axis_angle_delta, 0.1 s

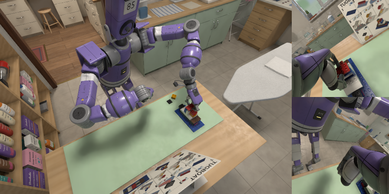R 331 -59 1001, 0 0 -100, -46 89 0, 0, tips 22 44 81, 17 48 125, 6 43 74, -10 40 66. L 561 107 980, 0 0 -100, -98 22 0, 16, tips 18 -25 107, 18 -67 108, 6 -45 63, -10 -43 56. Base. Camera 733 -429 1729, -45 42 -79, 71 71 -3

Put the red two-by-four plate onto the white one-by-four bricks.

right position: 0.0 0.0 0.0; thumb: 0.0 0.1 0.0; index: 0.0 0.1 0.1; middle: 0.0 0.0 0.0; ring: 0.0 0.1 0.1
left position: -0.1 -0.1 -0.6; rotation: -0.01 0.03 1.00 0.5; gripper: 0.1; thumb: 0.0 -1.0 -0.4; index: 0.2 1.1 -0.4; ring: 0.0 0.0 0.0
